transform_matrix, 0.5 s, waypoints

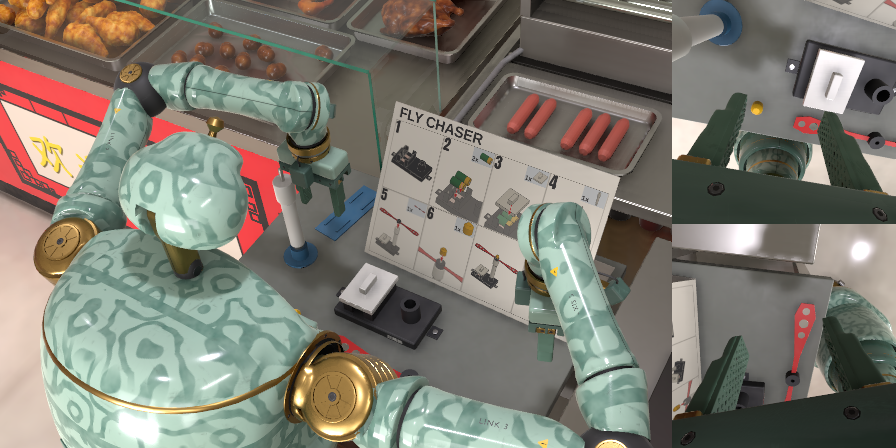R 362 -378 1030, 0 0 -100, -94 -34 0, 60. L 440 64 1023, 2 0 -100, 1 -100 0, 58. Base. Camera -341 -650 2062, 52 46 -72, 55 -82 -13
right matrix: 0.341 -0.940 0.003 0.362 -0.940 -0.341 0.000 -0.378 0.001 -0.003 -1.000 1.030; gripper: 0.060
left matrix: 1.000 0.007 0.018 0.440 0.007 -1.000 -0.001 0.064 0.018 0.001 -1.000 1.023; gripper: 0.058
base: 0.000 0.000 0.000

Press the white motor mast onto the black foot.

right matrix: 0.341 -0.940 0.003 0.362 -0.940 -0.341 -0.001 -0.378 0.002 -0.002 -1.000 1.030
left matrix: 1.000 0.015 0.003 0.465 0.015 -1.000 0.000 0.168 0.004 0.000 -1.000 1.073
